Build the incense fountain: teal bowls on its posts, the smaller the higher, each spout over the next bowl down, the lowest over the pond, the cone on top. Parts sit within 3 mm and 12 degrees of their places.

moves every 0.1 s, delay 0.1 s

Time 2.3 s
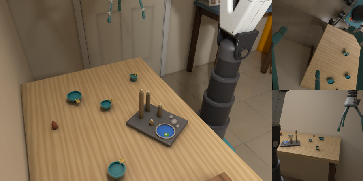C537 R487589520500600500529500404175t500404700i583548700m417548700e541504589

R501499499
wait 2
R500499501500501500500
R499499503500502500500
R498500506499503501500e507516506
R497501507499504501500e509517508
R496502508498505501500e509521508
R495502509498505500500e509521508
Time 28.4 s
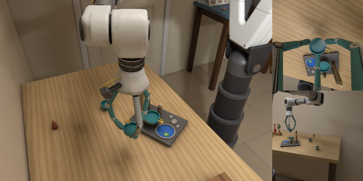C537 R498614363499600499455500590045t500471699i525514699m475514699e488536453

R523485536501436499500t500505499i492496498m508496498
R523485536501436500500t500506499m509495498
R523486536501435500500
R523486535501435500500
R523487535501436500500t500505499
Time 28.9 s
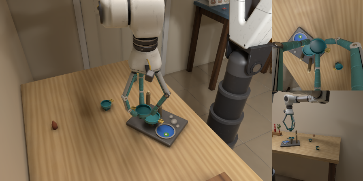C537 R506608377499600499403500525045t500471699i525515699m475515699e485532464

R524489537501436500500
R525491538501437500500
R527496541501443500500
R527502541501451500500
R522515534501466500500
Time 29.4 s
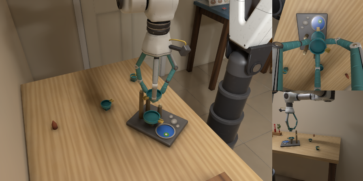C537 R517605393499600499419499442045t500471699i525515699m475515699e484529475

R516527523501480499500
R509532512501491499500
R505530504
R502521501
hold
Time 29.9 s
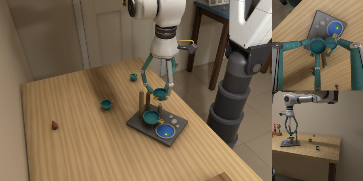C537 R521616399500600500430500428045t500471699i525515699m475515699e485535479

hold
hold
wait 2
R502500498
R502502498500499500500
R502504497
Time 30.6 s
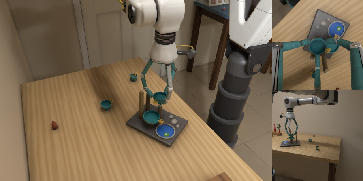C537 R521617399500600500430500428045t500471699i525515699m475515699e485536479

R502505498
R501506499
R501507499
R501508500
R501508500
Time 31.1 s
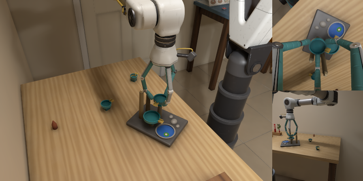C537 R521619398500600500431500428045t500471699i525515699m475515699e485537479

hold
hold
R502500499
hold
hold
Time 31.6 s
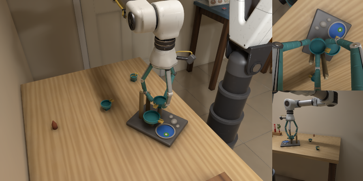C537 R521621399500600500431500428045t500471699i525515699m475515699e485538479

Rt500502500i496498499m504498499
R501499499t500501500i500500501m501500500
Rt500499500i501500500m499500500
Rt500498500i501501500m499501500
Rt500498500i502501500m498501500
R501498499t500497500i502502500m498502500
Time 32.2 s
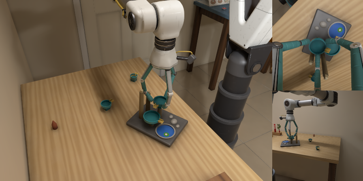C537 R521621398500600500431500428051t500468699i527516700m472516699e485538478

R501492500t500497500i503502500m497502500
R501484500
R499468500500501501500
R496455501500503501500t500499500
R486451504500508500500
